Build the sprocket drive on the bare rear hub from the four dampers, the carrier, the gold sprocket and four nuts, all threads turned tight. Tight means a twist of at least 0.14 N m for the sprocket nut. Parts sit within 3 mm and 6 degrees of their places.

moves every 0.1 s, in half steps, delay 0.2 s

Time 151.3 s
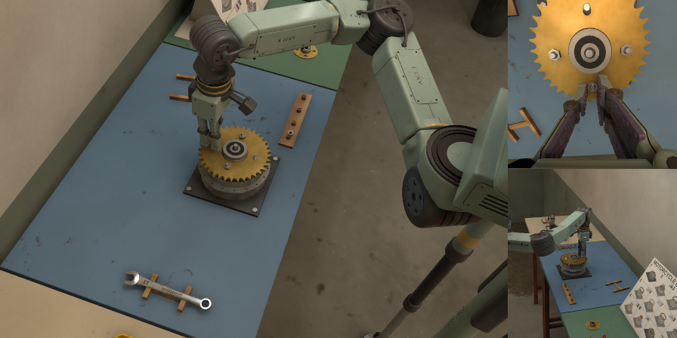C552 R498699424500600500442501418013e580648459

R504500501500596500510
R500500500500518500506
R499500499500436500500
R497500497500392500500
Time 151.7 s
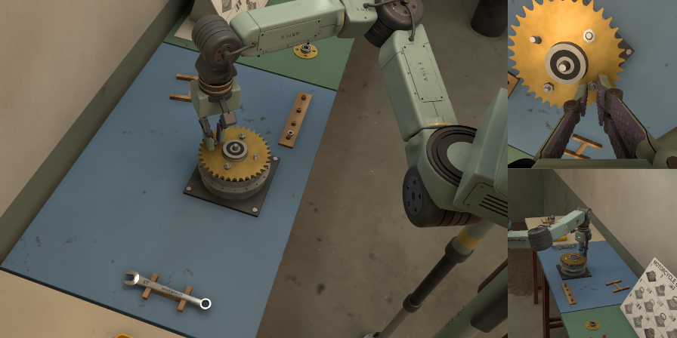C552 R498699424500600501408500462017e581644458

R496500496500386500500e490528507
R496500496499386499500
R497500497501406499490
R500500500500484500500
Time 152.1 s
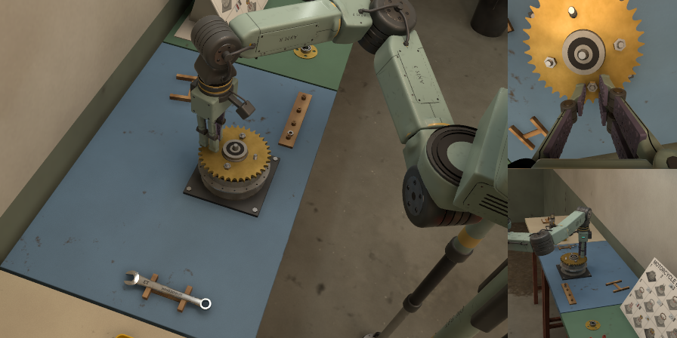C552 R497699424500600500463500407019e579650460

R501500501500564500500
R504500504500608500500
R504500504500614500500
R506500503500612500500
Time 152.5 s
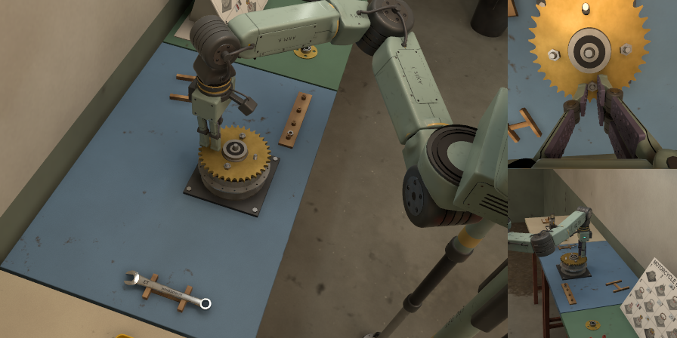C552 R497699424500600500442500419013e580649460

R504500501500594500510
R500500500501518499506
R499500499501436499500
R496500496500392500500
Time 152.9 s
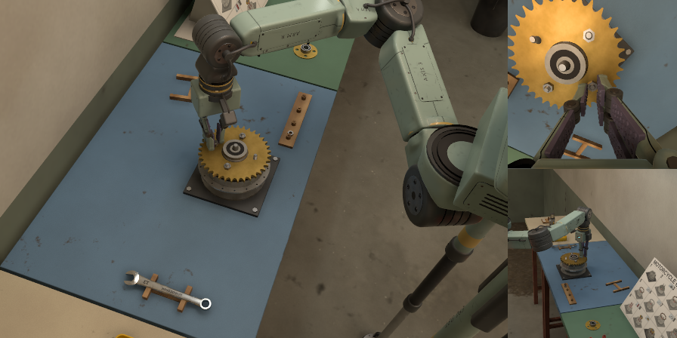C552 R498699424500600500408500461017e581644458

R496500496500386500500e489528506
R497500497500398500500
R497500497500414500500
R499500499500448500500
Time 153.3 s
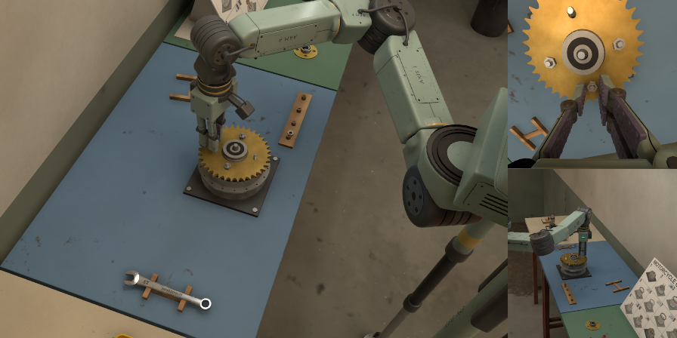C552 R497699424500600501460500408019e579650460

hold
hold
hold
R501500501500538500490
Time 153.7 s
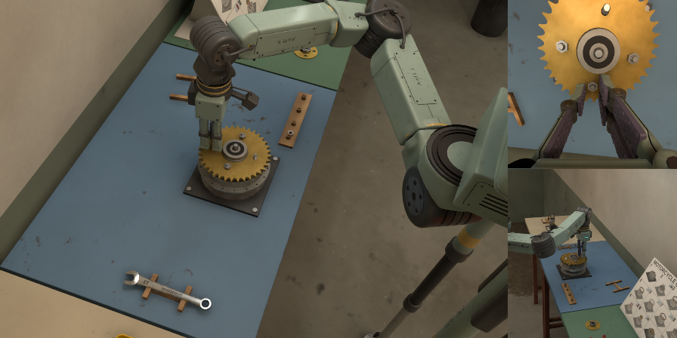C552 R497699424500600500482500402019e579652460

R501500501500576500500
R503500503500600500500
R503500503500610500500
R503500503500610500500
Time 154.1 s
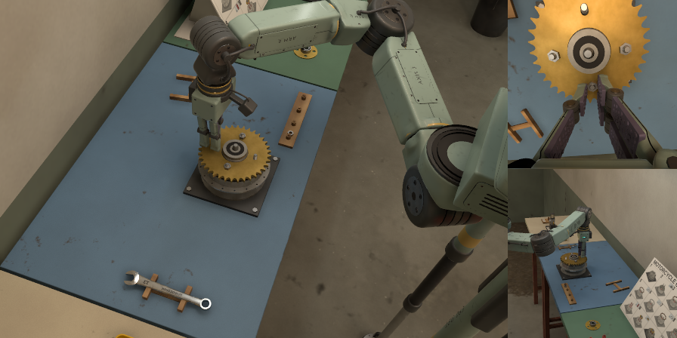C552 R498699424500600500441500419013e580649460

R503500503500596500505
R501500501500520500500
R497500500500438500500e494512503
R494500497500392500500
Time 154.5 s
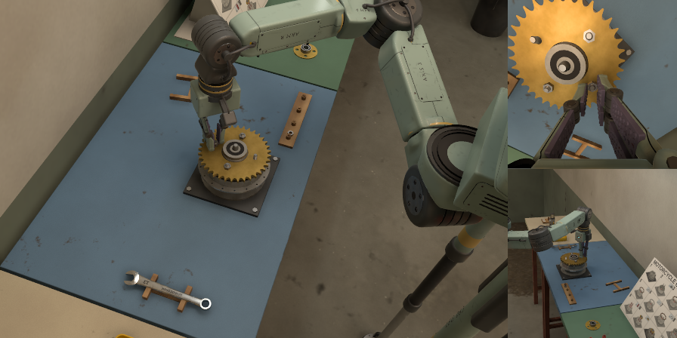C552 R498699424500600500408500462018e581644459

R496500496500384500500
R497500494500386500500
R499500496500406500491
R500500500500480500500
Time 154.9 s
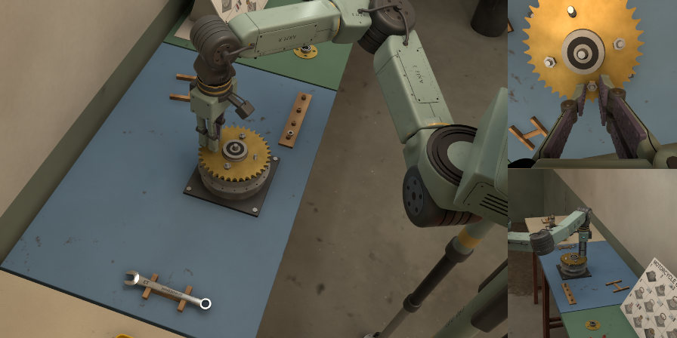C552 R497699424500600500462500408018e579650460

R503502503500562500500
R501502504500608500500
R504500504500616500500
R504500504500612500496
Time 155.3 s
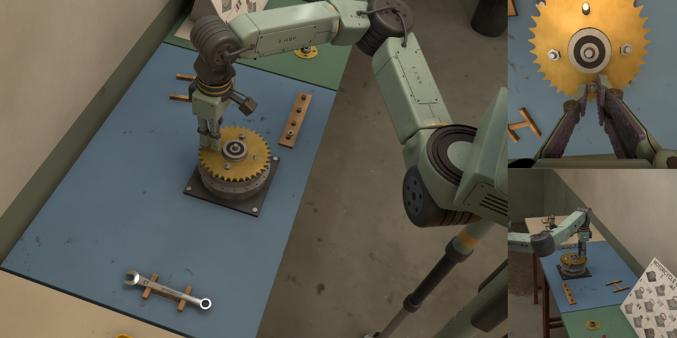C552 R497699424500600500442500419013e580649460

R504500501500594500510
R500500500501518499506
R497500497501436499500e494512503
R494500497500392500500
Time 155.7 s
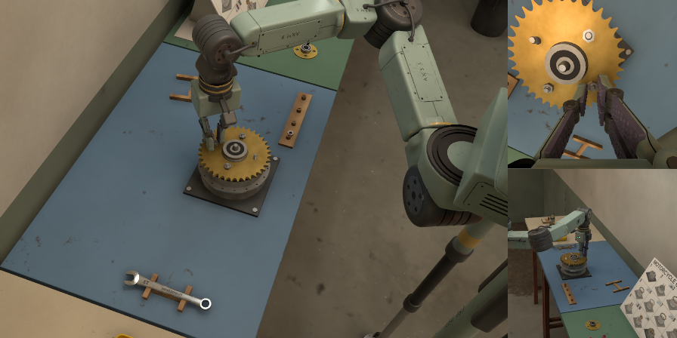C552 R498699424500600500408500462019e581645459

R497500497500384500500
R499500496500386500500
R499502496500404500490
R499500499500482500500
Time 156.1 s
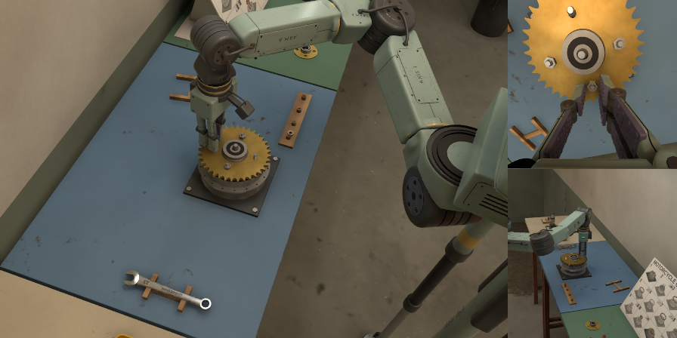C552 R497699424500600500463500407019e579651460

R500500503500564500500
R501500504500610500500
R504500504500618500500
R504500504500612500500
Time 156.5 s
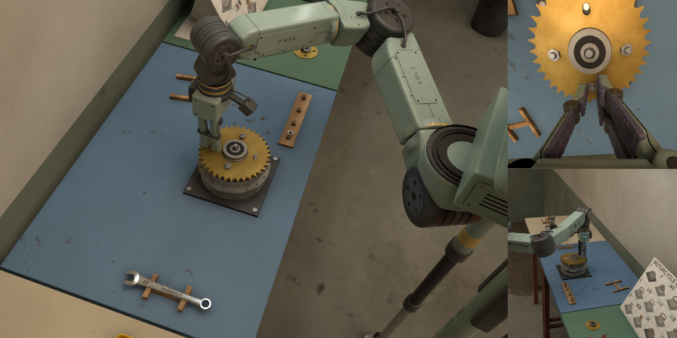C552 R498700424500600500441500419013e580649460

R504500501500592500510e510464490
R500500500500518500506
R497500500500438500500
R496500499500392500500
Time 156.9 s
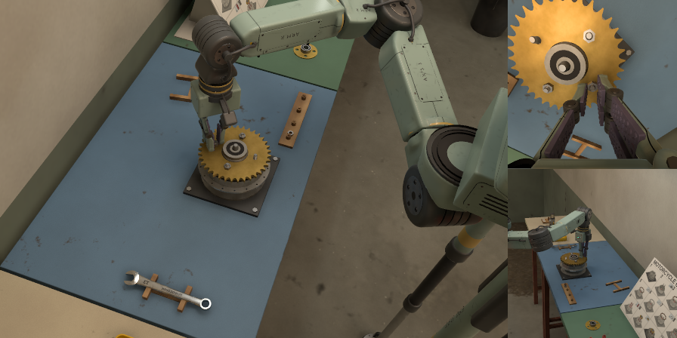C552 R498699424500600500408500461019e582644458

R496500496501386499500
R497500494501386499500
R499500496500404500490
R500500500500482500500
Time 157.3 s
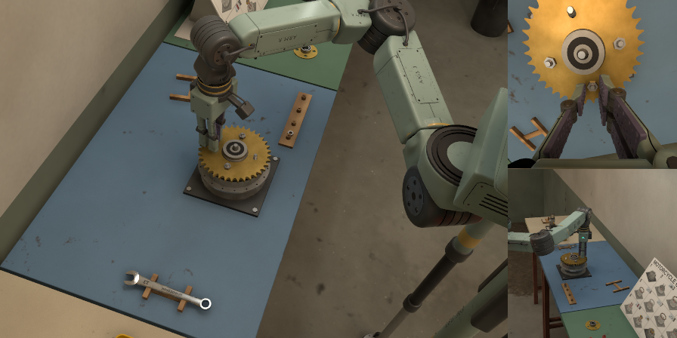C552 R497700424500600501462501407019e579651460

R501500501500562500500
R501500504500606500500
R504500504500616500500
R504500504501614501500
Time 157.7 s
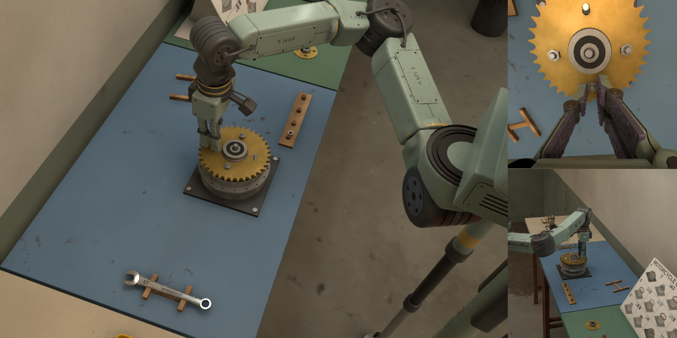C552 R498700424500600500442500418013e580649460

R504500501501598501510
R500500500500520500506
R497500500500438500500
R496500499500394500500e489526506
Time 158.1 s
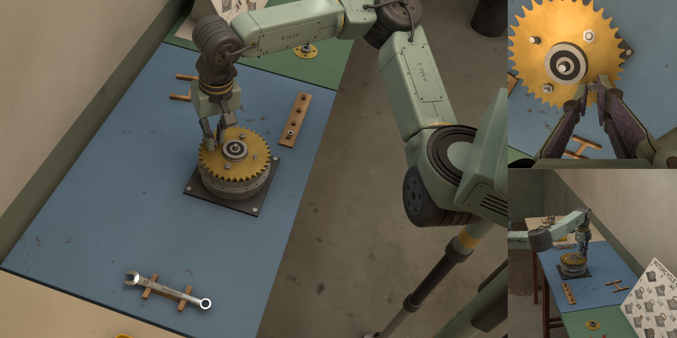C552 R498699424500600500408500461018e581645459

R496500496501384499500
R497500494501386499500
R499502496500406500490
R500500500500482500500
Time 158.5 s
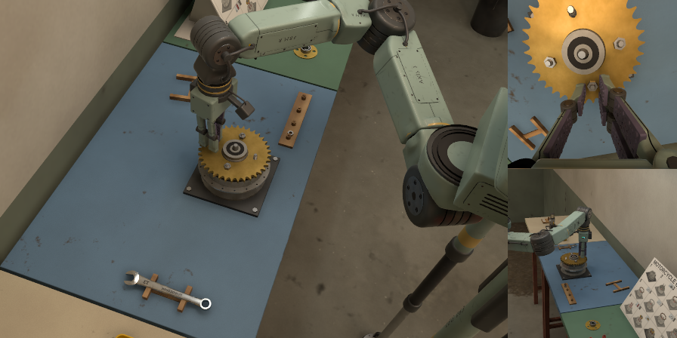C552 R497700424500600501462501407019e579651460

R501500504500564500500
R501500504500608500500
R504500504500616500500
R504500504500612500500
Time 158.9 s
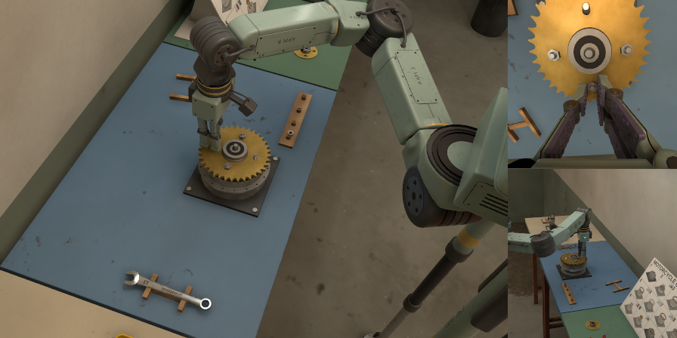C552 R497700424500600500441500419013e580649460

R504498501500596500510
R500498500500518500506
R499498499500436500500
R496500499500390500500e489526506
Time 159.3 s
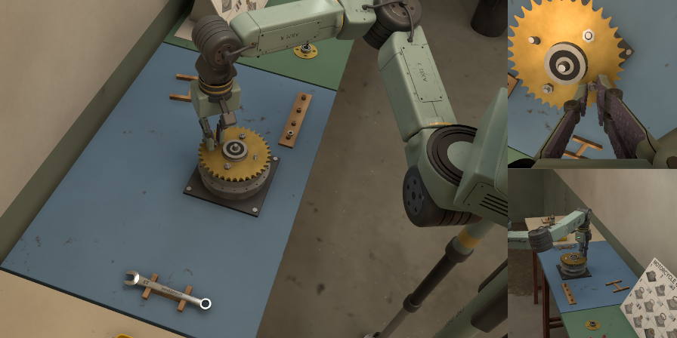C552 R498699424500600500407500462016e581645459

R496502496501386499500
R497502494501396499500
R499500496500414500500
R499500499500450500500
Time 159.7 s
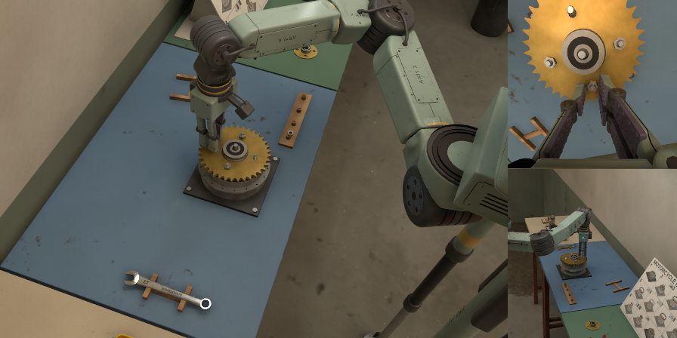C552 R497700424500600501460501408019e579651460

R500500500500480500500
hold
hold
R501500501500538500490
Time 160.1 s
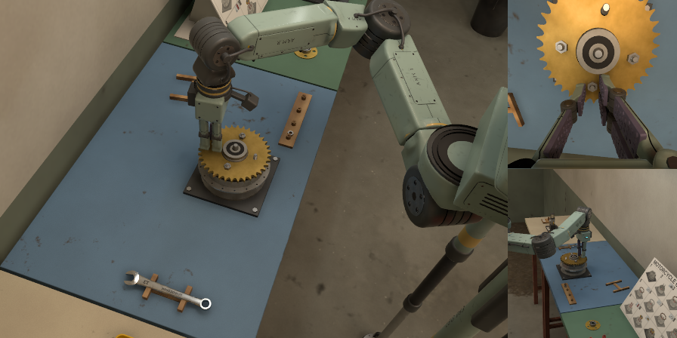C552 R497700423500600500482500402019e578653460

R500500503500576500500
R501500504500602500500
R501500504500610500500
R504500504501610501500
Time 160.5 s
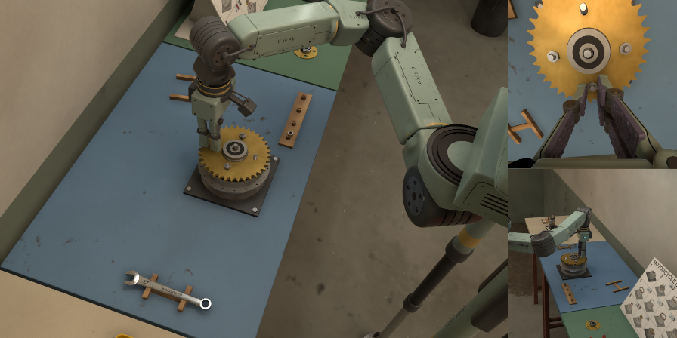C552 R498700424500600500441500419013e579649460

R503500503501596501505
R500500500500518500500
R497500500500436500500
R497500497500392500500
